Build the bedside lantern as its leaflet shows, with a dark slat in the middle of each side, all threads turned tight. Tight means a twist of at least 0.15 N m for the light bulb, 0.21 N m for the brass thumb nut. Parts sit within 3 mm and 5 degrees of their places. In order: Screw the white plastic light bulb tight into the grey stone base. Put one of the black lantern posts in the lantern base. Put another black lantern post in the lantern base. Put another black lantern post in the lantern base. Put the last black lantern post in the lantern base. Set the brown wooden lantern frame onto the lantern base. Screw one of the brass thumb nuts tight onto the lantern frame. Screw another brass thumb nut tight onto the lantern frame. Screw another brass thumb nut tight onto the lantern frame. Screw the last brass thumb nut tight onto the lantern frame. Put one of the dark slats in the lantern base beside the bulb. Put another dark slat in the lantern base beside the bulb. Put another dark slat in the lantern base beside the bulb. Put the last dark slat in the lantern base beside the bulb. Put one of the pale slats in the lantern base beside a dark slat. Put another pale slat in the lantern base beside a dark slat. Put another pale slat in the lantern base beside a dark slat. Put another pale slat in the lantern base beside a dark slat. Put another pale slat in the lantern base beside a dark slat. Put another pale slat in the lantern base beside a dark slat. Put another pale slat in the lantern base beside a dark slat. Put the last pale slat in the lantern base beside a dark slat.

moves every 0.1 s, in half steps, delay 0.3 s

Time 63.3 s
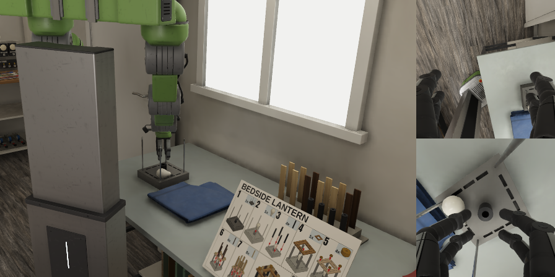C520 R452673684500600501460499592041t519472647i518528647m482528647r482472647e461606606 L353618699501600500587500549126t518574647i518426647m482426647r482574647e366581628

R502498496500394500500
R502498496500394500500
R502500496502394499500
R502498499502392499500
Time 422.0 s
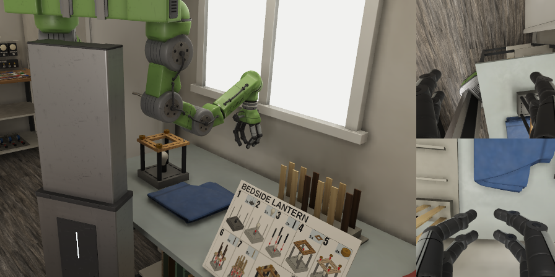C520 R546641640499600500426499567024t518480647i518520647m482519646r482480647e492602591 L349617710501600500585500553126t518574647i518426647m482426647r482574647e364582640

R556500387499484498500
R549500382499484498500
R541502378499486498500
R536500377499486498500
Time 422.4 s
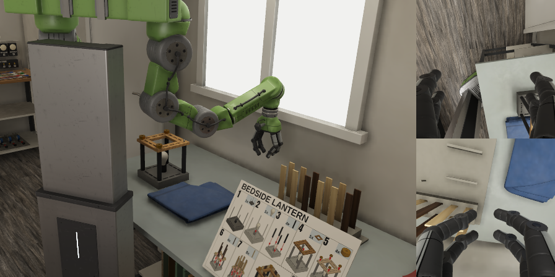C520 R561641617500600501419499558024t518480647i518520647m482519646r482480647e495600583 L349617710501600500585500553126t518574647i518426647m482426647r482574647e364582640

R531500376499484498500
R532500375499484498500
R534500376497486500500
R536500377497488500500
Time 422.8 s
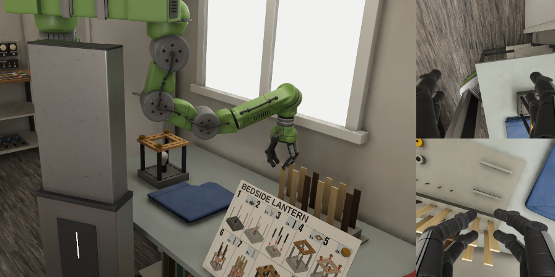C520 R569642594500600501413499550024t518480647i518520647m482519646r482480647e497599578 L349617710501600500585500553126t518574647i518426647m482426647r482574647e364582640

R539502380499488498500
R542500380499488498500
R543500379499488498500
R543502381499488498500
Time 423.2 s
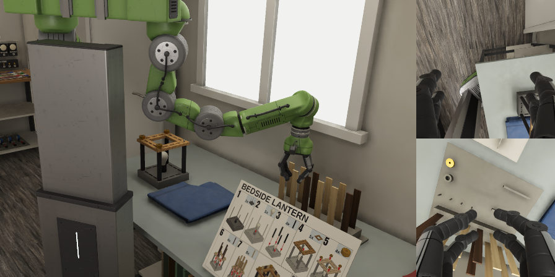C520 R576642567500600501408499540024t518480647i518520647m482519646r482480647e502596570 L349617710501600500585500553126t518574647i518426647m482426647r482574647e364582640

R536518398499490498500
R529536420499492498500
R518552456
R507560486
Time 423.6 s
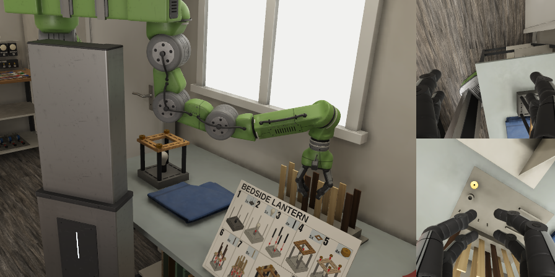C520 R586643541499600501405499532024t518480647i518520647m482519646r482480647e512592560 L349617710501600500585500553126t518574647i518426647m482426647r482574647e364582640

R498566501
R498564504
R498564501
R497564500
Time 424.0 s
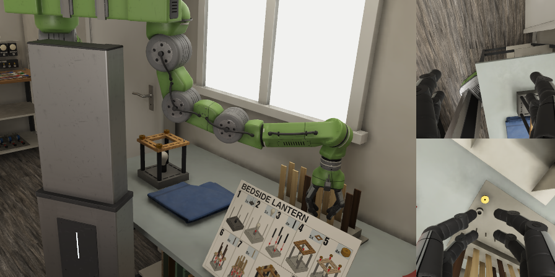C520 R590653529499600501404499528024t518480647i518520647m482519646r482480647e518593554 L349617710500600500585500553126t518574647i518426647m482426647r482574647e364582640

R499564498
R499562498
R499554498
R497544500
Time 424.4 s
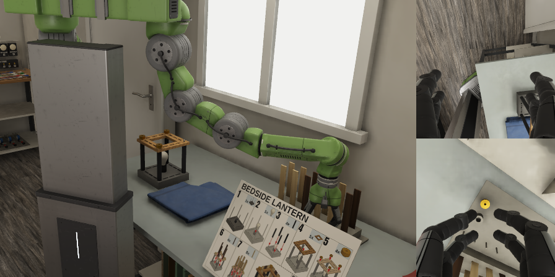C520 R590670530499600500404499528024t518480647i518520647m482520646r482480647e518598554 L349617710500600500585500553126t518574647i518426647m482426647r482574647e364582640

R497522500
R497504500
R497498500
hold
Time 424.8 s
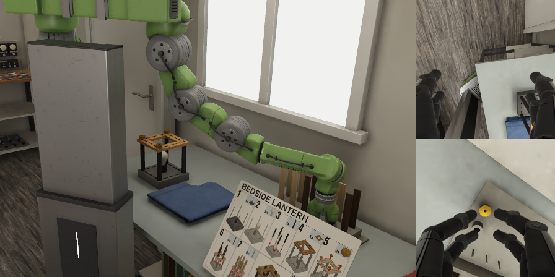C520 R590681530499600500404499528024t518480647i518520647m482520646r482480647e519600554 L349617710500600500585500553126t518574647i518426647m482426647r482574647e364582640

hold
hold
hold
R496498498
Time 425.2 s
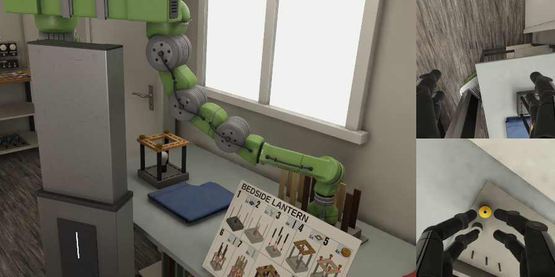C520 R590681530500600500404500528024t518480647i518520647m482520646r482480647e519600554 L349617710500600500585500553126t518574647i518426647m482426647r482574647e364582640

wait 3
R499518498
R499538498
R498548501
R500548500
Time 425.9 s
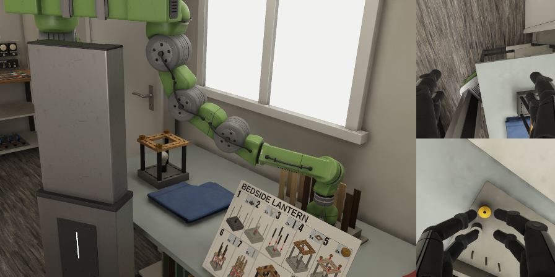C520 R590681530500600500404500528024t518480647i518520647m482520646r482480647e519600554 L349617710500600500585500553126t518574647i518426647m482426647r482574647e364582640

R499544498
R499536498t500503500i500497500m500498500r500503500
R497520500t500505500i500495500m500495500r500505500
Rt500505500i500495500r500505500
